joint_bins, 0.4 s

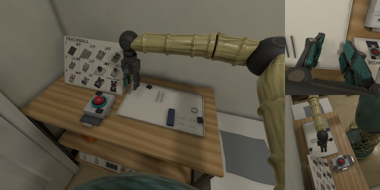R joints 102 6 84 94 102 85 -82, 644 237 914, 0 0 -100, 21 98 0, 44. Torso joints 523. Base. Camera 129 23 1375, 68 20 -70, 29 -96 0

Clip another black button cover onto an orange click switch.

124 139 122 108 125 128 114 100 128 128 128 128
